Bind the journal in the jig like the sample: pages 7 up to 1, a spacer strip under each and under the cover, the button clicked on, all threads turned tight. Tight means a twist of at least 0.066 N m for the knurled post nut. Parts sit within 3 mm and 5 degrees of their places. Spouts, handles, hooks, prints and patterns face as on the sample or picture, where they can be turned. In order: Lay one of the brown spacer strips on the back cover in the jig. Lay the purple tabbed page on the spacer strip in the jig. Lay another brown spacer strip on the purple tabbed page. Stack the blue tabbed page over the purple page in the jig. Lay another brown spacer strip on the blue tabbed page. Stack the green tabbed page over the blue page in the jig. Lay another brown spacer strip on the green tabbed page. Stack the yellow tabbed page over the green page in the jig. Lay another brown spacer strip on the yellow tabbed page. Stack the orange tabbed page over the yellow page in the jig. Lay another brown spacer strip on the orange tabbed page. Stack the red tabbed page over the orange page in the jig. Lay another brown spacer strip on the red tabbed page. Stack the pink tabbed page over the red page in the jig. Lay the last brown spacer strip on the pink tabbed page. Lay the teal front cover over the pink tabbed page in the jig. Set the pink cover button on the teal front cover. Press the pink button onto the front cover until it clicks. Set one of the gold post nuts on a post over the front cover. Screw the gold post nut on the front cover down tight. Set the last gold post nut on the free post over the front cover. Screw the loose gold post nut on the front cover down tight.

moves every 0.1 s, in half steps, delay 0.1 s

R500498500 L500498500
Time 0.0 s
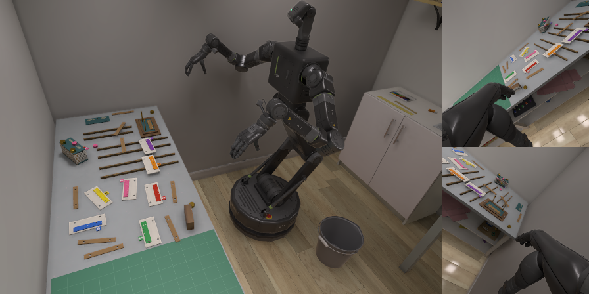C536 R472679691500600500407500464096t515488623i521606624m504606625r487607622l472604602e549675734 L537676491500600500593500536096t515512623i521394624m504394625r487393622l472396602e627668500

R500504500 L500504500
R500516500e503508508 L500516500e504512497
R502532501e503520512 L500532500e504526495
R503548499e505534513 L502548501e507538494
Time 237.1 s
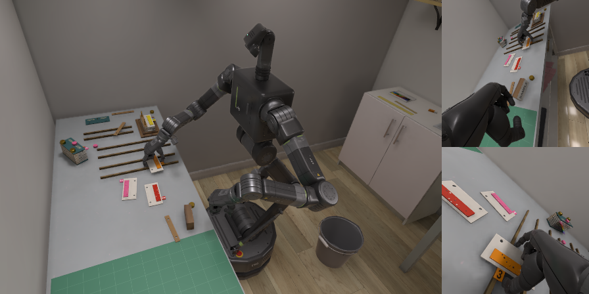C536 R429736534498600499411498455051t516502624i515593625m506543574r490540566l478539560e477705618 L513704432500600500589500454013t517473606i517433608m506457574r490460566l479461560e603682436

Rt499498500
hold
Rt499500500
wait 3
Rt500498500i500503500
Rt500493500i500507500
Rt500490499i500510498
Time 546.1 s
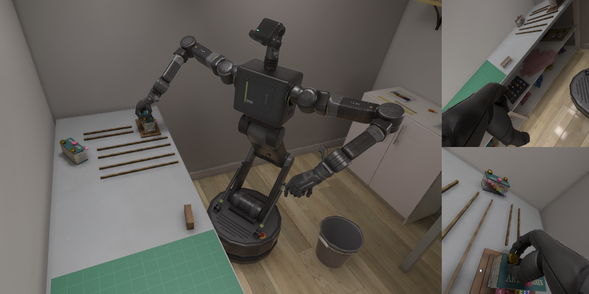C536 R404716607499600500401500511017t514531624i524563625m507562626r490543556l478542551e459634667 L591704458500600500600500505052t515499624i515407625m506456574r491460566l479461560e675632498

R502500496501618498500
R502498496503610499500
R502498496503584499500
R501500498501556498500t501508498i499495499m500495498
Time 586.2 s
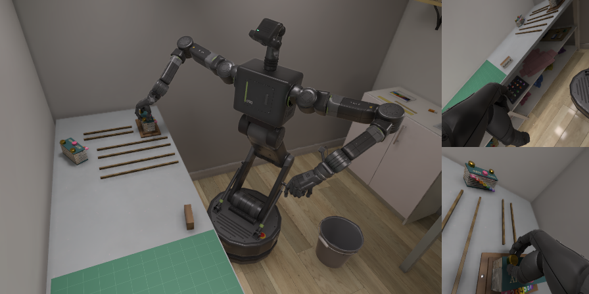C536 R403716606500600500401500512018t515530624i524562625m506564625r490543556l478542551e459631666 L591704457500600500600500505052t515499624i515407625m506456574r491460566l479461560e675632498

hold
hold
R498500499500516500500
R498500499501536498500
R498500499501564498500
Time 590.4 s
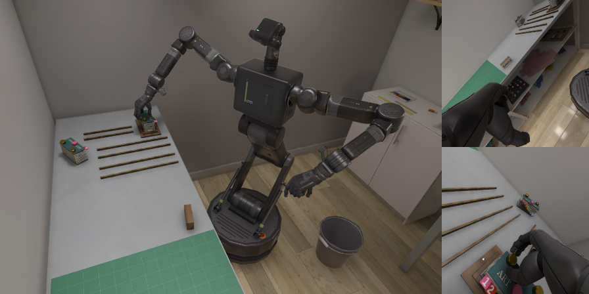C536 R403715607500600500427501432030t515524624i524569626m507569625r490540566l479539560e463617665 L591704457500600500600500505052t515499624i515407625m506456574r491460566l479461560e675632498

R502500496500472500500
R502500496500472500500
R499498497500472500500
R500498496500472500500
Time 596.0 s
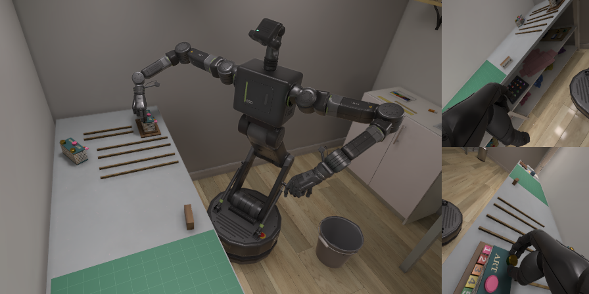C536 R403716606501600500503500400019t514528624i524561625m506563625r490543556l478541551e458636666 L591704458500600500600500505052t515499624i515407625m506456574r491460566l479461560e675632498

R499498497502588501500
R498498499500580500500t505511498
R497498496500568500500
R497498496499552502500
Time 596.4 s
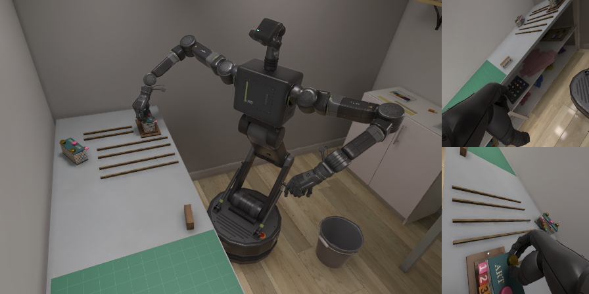C536 R403716606501600501449501414018t512529624i524561625m506563625r490543556l478541551e464627670 L591704458500600500600500505052t515499624i515407625m506456574r491460566l479461560e675632498

R497498496499532502500
R499498497t507512497
R499498497
hold
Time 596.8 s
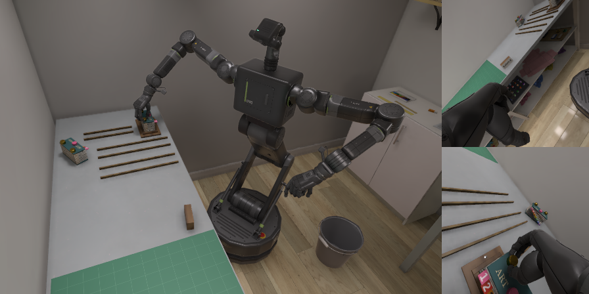C536 R403716606500600500438500422019t514528624i524561625m506563625r490543556l478541551e463623668 L591704458500600500600500505052t515499624i515407625m506456574r491460566l479461560e675632498

hold
R498498499501514498500
R497498501500526500500
R498500499500530500500e488454470
R501500498500528500500
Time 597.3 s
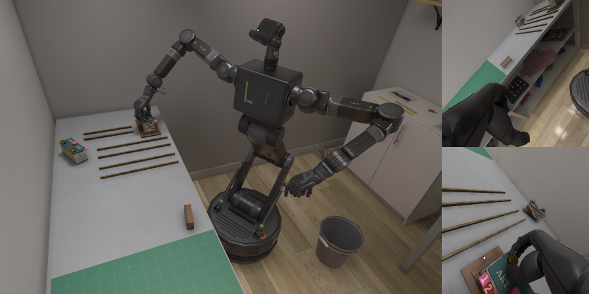C536 R403716606500600500430500429018t516529624i524561625m506563625r490543556l478541551e462617664 L591704458500600500600500505052t515499624i515407625m506456574r491460566l479461560e675632498

R499500497500526500500
R498498499500526500500t501509497i499497499m500494498
R496498500500526500500t500508498i499498500
R497498501500526500500t501509498
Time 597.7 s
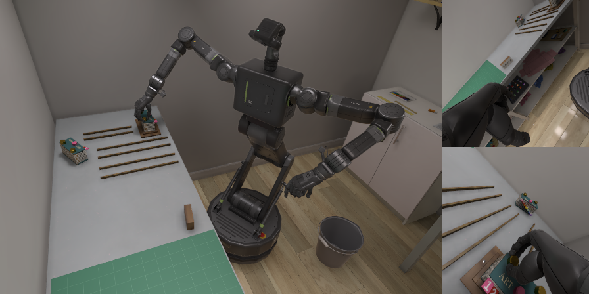C536 R403716606500600500418500442018t516529624i524560625m506564625r490543556l478541551e463619666 L591704457500600500600500505052t515499624i515407625m506456574r491460566l479461560e675632498

R497500501500526500500t501511497i499497499
R498500499501526498500m499493498
R498500499501530498500
R498500499503556499500t503511497
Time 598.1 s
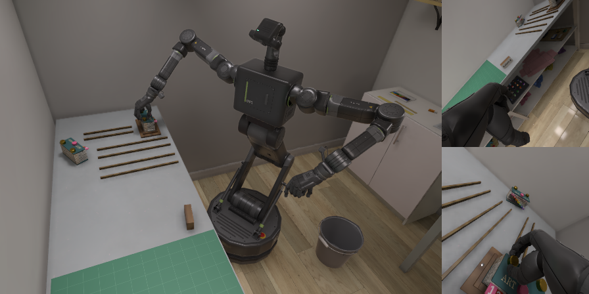C536 R403716606500600500409500458018t514529624i523560625m506564626r490543556l478541551e463623668 L591704457500600500600500505052t515499624i515407625m506456574r491460566l479461560e675632498

R496500500502582501500m500492497
R496500500502578501500
R497500501500556500500t501509498i500498500
R499500502500528500500t501506498i500499500m500493497
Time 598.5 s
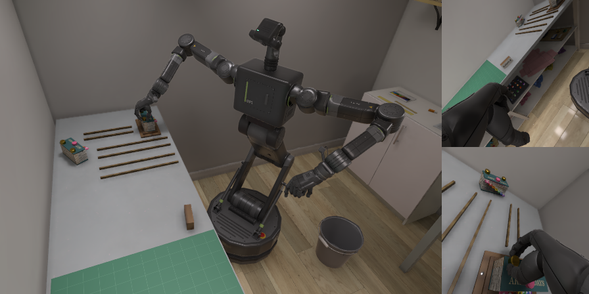C536 R403716606500600500400500504017t515530624i523559625m507564626r490543556l478541551e459629666 L591704457500600500600500505052t515499624i515407625m506456574r491460566l479461560e675632498

Rt502508498
Rt502509498m499492497
R500500500t502511497i500498499
hold
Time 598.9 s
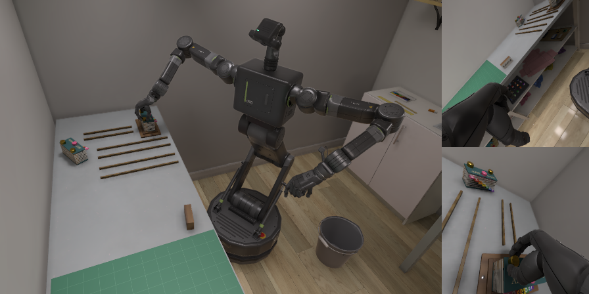C536 R403716606500600500401500512018t515529624i524560625m507565626r490543556l478541551e459630665 L591704457500600500600500505052t515499624i515407625m506456574r491460566l479461560e675632498

Rt501505499i500499500m500496498
Rt500499500i500500501m501500500
Ri500501500m500501500
Rt500498500i500502500m500501500
Rt500498500i499503500m500502500
Rt500498500i499503500m500503500
Rt500498500
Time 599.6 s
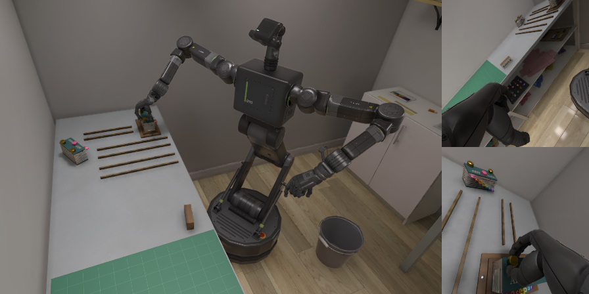C536 R403716606500600500401500512024t515526624i523563625m507566626r490543556l478541551e459630665 L591704458500600500600500505052t515499624i515407625m506456574r491460566l479461560e675632498

hold
Rt500499500i501504500m500501499r500499504l500499503
Rt500501500m499501499
R500498500500490500500m499500499r500497504l501497504
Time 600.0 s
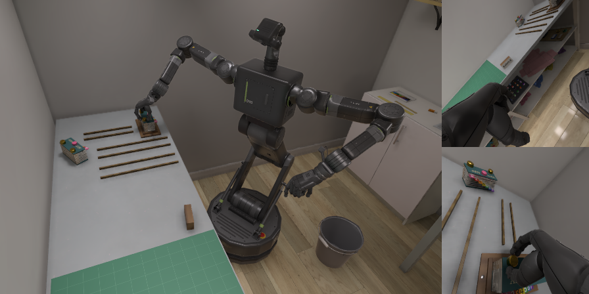C536 R403716606500600500401500512028t515525624i524567625m507569625r490542559l478541554e459630665 L591704458500600500600500505052t515499624i515407625m506456574r491460566l479461560e675632498

R504494502500472500500r500499505l501499504
R505494504500448500500i500501500r500499505l500499504
R504498502501424498500
R500498500501414498500l500500502
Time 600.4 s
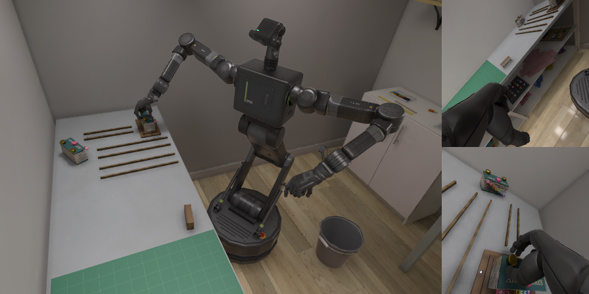C536 R404715607501600500402501479028t515526624i524568625m506569625r490540565l478539558e463624668 L591704458500600500600500505052t515499624i515407625m506456574r491460566l479461560e675632498

R498498499499434502500t500499500r500500501
R496496498499460502500
R499500497500474500500
R498498499500476500500
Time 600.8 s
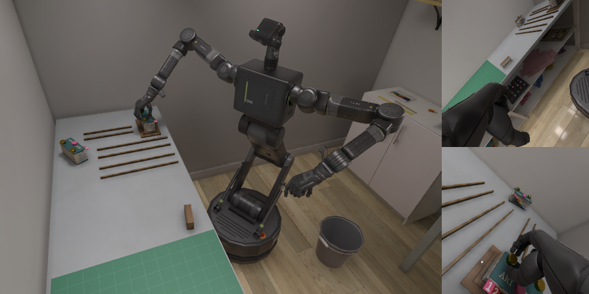C536 R404715607500600501416500446029t515525624i524568625m506569625r490540565l479539559e463618666 L591704458500600500600500505052t515499624i515407625m506456574r491460566l479461560e675632498

R500500500498476499500
R498498499500478500500e490472475
R496498500500480500500e500500500
R498498499500478500500
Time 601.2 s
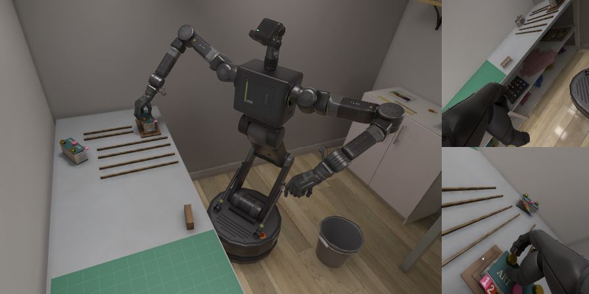C536 R403715607500600501425500434029t515525624i524568625m506569625r490540566l479539559e462614663 L591704457500600500600500505052t515499624i515407625m506456574r491460566l479461560e675632498

R502500496500476500500
R502500496500474500500
R500500496500468500500
R499500497500454500500
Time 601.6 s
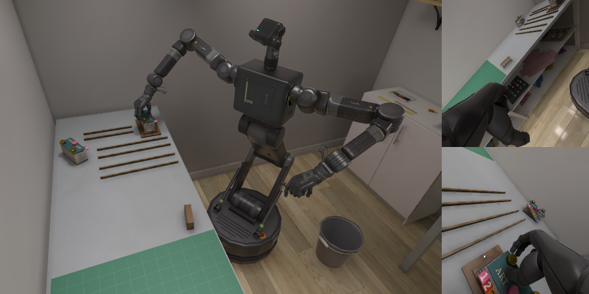C536 R403715607500600500438500421029t515525624i524568625m506569625r490540566l479539559e464623669 L591704458500600500600500505052t515499624i515407625m506456574r491460566l479461560e675632498

R500500496500444500500
R500498496500440500500
R499498497500430500500
R499498497500410500500
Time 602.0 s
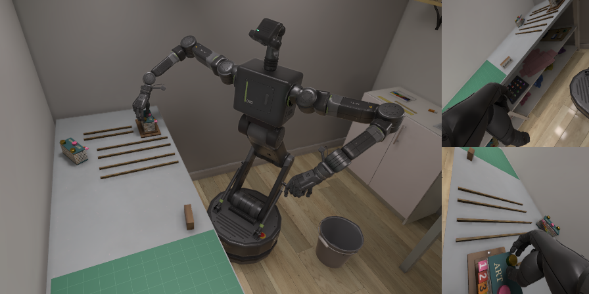C536 R404715607500600500476500403029t515525624i524568625m506569625r490540566l479539559e463633670 L591704458500600500600500505052t515499624i515407625m506456574r491460566l479461560e675632498

R499498497500402500500
R499498497500418500500
R499500497500448500500
R501504498500476500500
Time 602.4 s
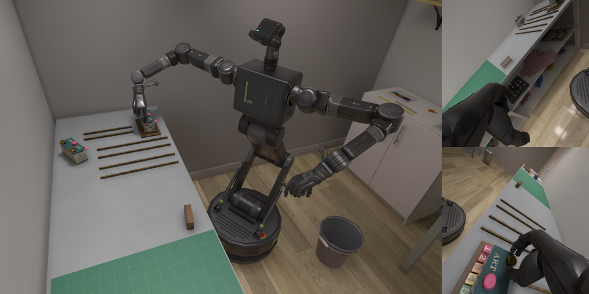C536 R403715607500600500530500405029t515525624i524568625m506569625r490540566l479539559e455639662 L591704457500600500600500505052t515499624i515407625m506456574r491460566l479461560e675632498

R502506501
hold
hold
hold
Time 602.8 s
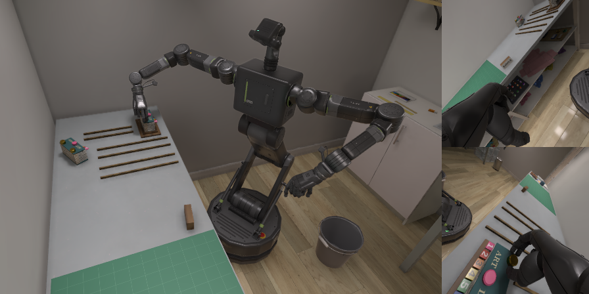C536 R403716607500600500533500406029t515525624i524568625m506569625r490540566l479539559e454640661 L591704458500600500600500505052t515499624i515407625m506456574r491460566l479461560e675632498

R501500498
R502500501
hold
R501500503
R502500501
hold
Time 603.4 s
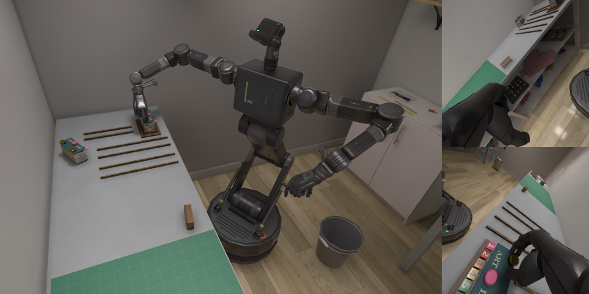C536 R404716608500600500533500406029t515525624i524568625m506569625r490540566l479539559e455640662 L591704458500600500600500505052t515499624i515407625m506456574r491460566l479461560e675632498

hold
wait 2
R497498496
hold
hold
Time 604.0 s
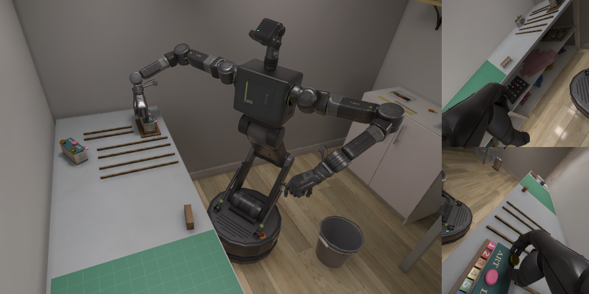C536 R404716608500600500533500406029t515525624i524568625m506569625r490540566l479539559e455640662 L591704458500600500600500505052t515499624i515407625m506456574r491460566l479461560e675632498

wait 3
Rt500504500i500495500m500496500
hold
R499500497i500495500m500496500
Rt500503500i500497500m500501500
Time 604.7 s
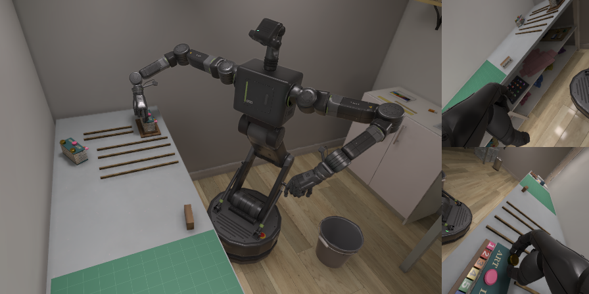C536 R404716607500600500533500406021t515528624i524563625m506566625r490540566l479539559e455640662 L591704458500600500600500505052t515499624i515407625m506456574r491460566l479461560e675632498

hold
Rt500506499i499496499m500496499
Rt502518494i498490496m500489496r500500498l500501498
Ri498490497r500500497l501500497
Rt502518494i498490497m499490496l501501497
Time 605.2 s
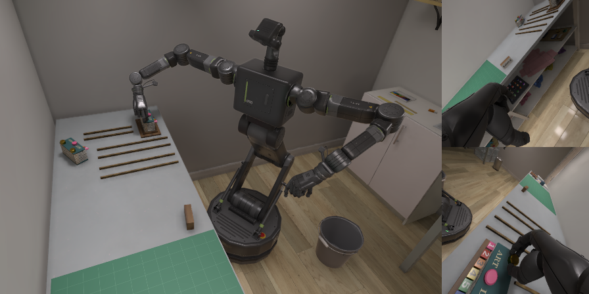C536 R404717607500600500533500406017t515531623i524562625m507565625r490540564l479540557e454640661 L591704458500600500600500505052t515499624i515407625m506456574r491460566l479461560e675632498

Rt502520493i498489497m499489496r500500497l501501498
Rt501518494i498490497r500500497l500500498
Rt501516495i499492497m500491497l500500498
Rt501515495r500500497l500500498
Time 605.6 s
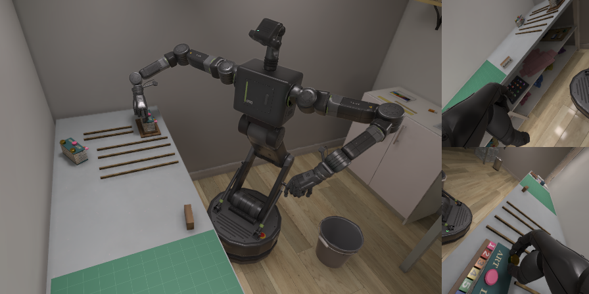C536 R404717607500600500533500406017t515531624i524561625m506565625r491540560l479540554e454640661 L591704458500600500600500505052t515499624i515407625m506456574r491460566l479461560e675632498

Rt501512496i499494498m500492497l500501498
Rt501513496r499501497l500501498
Rt501507498i499497499m500496498r500500499l500500499
Rt500501500i500499500m500499500r500500502l500499501
Rt500499500i500501500m500501500r500500502
Rt500499500i500501500m500502500
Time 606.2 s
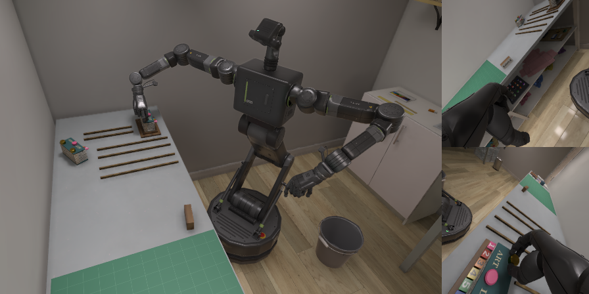C536 R404716607500600500533500406019t515530624i524562625m506566625r490540559l478540553e454640661 L591704458500600500600500505052t515499624i515407625m506456574r491460566l479461560e675632498

Rt500498500i500502500m500502500
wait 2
Rm500499500
R499498497
R497498496
hold
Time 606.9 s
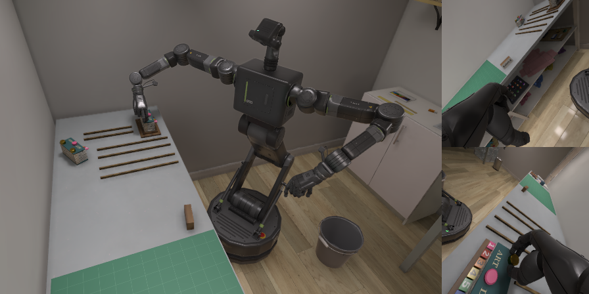C536 R403716607500600500533500406023t515528624i524564625m506567626r490540560l478540554e454640661 L591704458500600500600500505052t515499624i515407625m506456574r491460566l479461560e675632498

R495500496
hold
Ri500499499
Rt500501500
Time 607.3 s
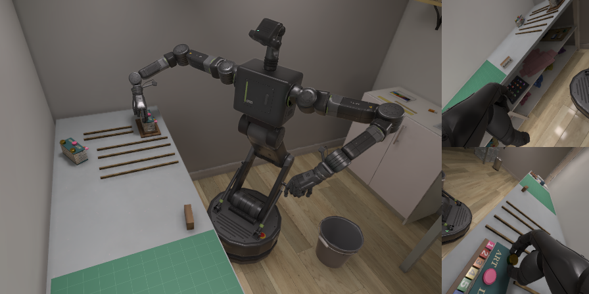C536 R403716607500600500533500406023t515528624i524565625m506567625r490540560l478540554e454640661 L591704458500600500600500505052t515499624i515407625m506456574r491460566l479461560e675632498

Rt500504501i499500500m500495500r500500507l501499506
Ri499501501
Rt500505499i499498500m500497499r500500505
Rt502520493i499490497m500491496r500500499l500501499
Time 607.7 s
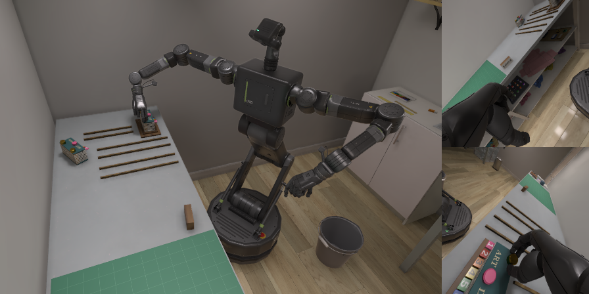C536 R403716607500600500533500406021t515529625i524565626m506565626r490540566l479539559e454640661 L591704458500600500600500505052t515499624i515407625m506456574r491460566l479461560e675632498

Rt503526489i498487496m500488494r500500497l500500497
Rt502518493i499491497m500492496l501500497
Rt502518494i498489497m499490496r500500497l501500497
Rt502517495r500500497
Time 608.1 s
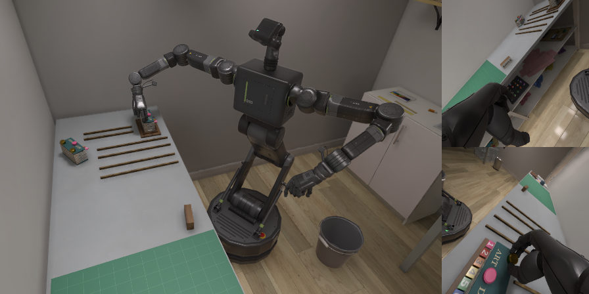C536 R403717607500600500533500406017t515532624i524564625m506564625r490540563l479539556e454640661 L591704458500600500600500505052t515499624i515407625m506456574r491460566l479461560e675632498

Rt502519494l500500498
Rt502518494r500500497l500500498
R498498499500508500500i499491497l500500498
R499498497500518500500t502517495m500492497r500501497l500501498
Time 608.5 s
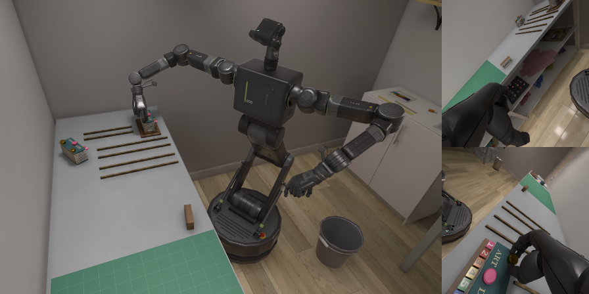C536 R403717607500600500531500405017t515531624i524564625m506563625r491540559l479539553e454640661 L591704458500600500600500505052t515499624i515407625m506456574r491460566l479461560e675632498

R501498498500534500500t502516495
R501498498500542500500t503518494m500491496l500501499
R500498500500540500500t505518494r499501499l500501499
R498498499500528500500t507520493i498490497m500489495
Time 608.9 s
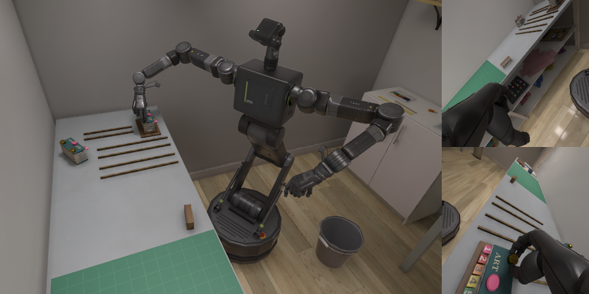C536 R403717607500600500507500400017t511532623i524563625m506564625r490541557l479541552e458637665 L591704458500600500600500505052t515499624i515407625m506456574r491460566l479461560e675632498

R499498497500516500500r499501499l500501499
Rt509521493r500501499
hold
hold
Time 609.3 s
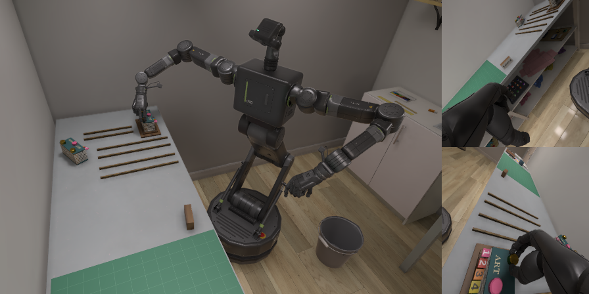C536 R403716607500600500501500400018t511531624i525563625m507565626r490542556l478542551e459636666 L591704458500600500600500505052t515499624i515407625m506456574r491460566l479461560e675632498

Rt505510498i499495499m500494498
Rt499500500i500499500m500499500
Rt500499500i500501500m500501500
Rt500499500i500502500m500501500
Rt501499500i500502500m500502500
Rt501498500i500503500m500503500
Rt502495500i499505500m500504500r500499504l500499503
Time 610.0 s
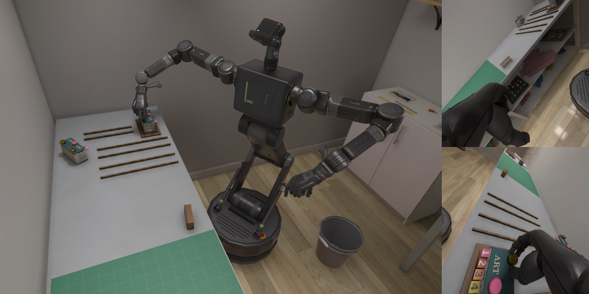C536 R403716607500600500500500400023t511528624i525566625m507567626r490542556l478542551e459636667 L591704458500600500600500505052t515499624i515407625m506456574r491460566l479461560e675632498

Rt503495500
Rr500497504l501498506
Rr500499505l500499503
Rt501500500l500500503
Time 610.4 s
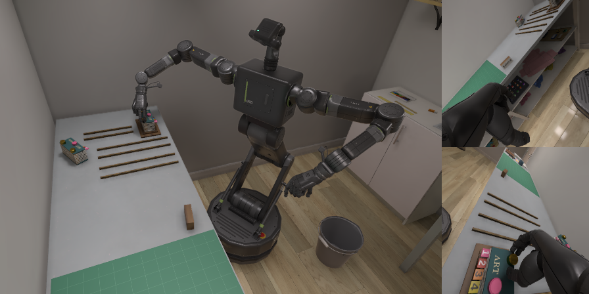C536 R403716607500600500500500400031t514524624i524570625m507570626r490540562l478540556e459636667 L591704458500600500600500505052t515499624i515407625m506456574r491460566l479461560e675632498

Rr500501503l500500502
Rr500500502
Rr500500502l501500502
hold
Rl500500501
R498490499l500499501
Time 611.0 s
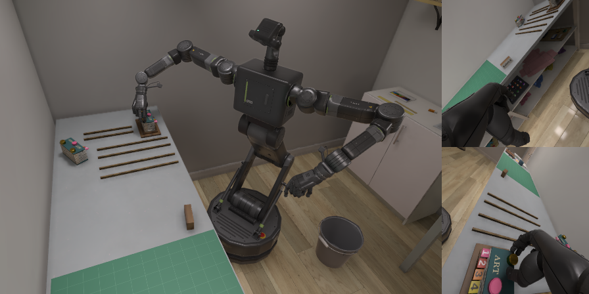C536 R403716607500600500500500400031t514524624i524570625m507570626r490540566l479540559e459636667 L591704458500600500600500505052t515499624i515407625m506456574r491460566l479461560e675632498

R498480499
R501458498
R501440498t501497501i500503500m500503500
R498422504500508500500t501491501i500509500m500508500
